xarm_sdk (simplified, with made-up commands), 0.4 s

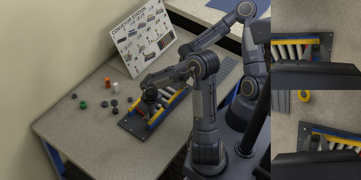R 403 -155 89, 0 0 -100, -32 95 0, 25. L 402 116 117, 0 0 -100, 9 100 0, 26. Base. Camera -188 850 1447, 43 -47 -77, -76 -65 -3
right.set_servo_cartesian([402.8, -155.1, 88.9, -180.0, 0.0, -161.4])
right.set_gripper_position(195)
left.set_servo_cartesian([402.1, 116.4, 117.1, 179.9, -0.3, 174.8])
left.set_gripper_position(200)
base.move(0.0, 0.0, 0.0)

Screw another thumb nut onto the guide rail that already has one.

right.set_servo_cartesian([402.5, -155.6, 87.4, -180.0, -0.1, -161.5])
right.set_gripper_position(0)
left.set_servo_cartesian([398.8, 114.6, 113.3, 179.8, -0.6, 176.5])
left.set_gripper_position(0)
